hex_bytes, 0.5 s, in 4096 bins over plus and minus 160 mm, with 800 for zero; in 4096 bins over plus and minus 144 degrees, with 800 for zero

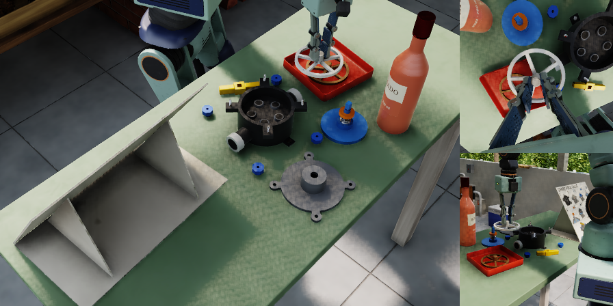R 205 837 1013, 1 100 -1, -87 0 -49, 17. Camera 992, 0 77 64, 100 0 0

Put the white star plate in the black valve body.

8C2DB98718037FD83EEC7
